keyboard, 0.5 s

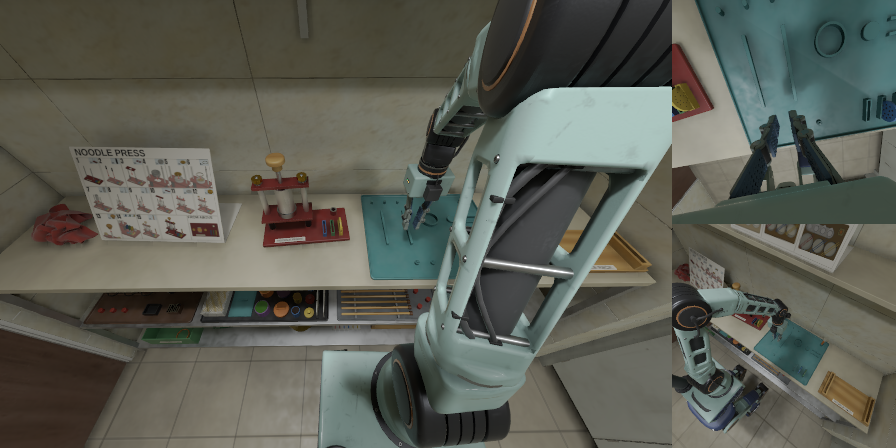R 222 493 434, 0 100 -2, 100 0 7, 20. Base. Camera 616, 0 76 65, 100 0 0

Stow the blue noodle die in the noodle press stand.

> d107 r4 s39 i7 e1 j1
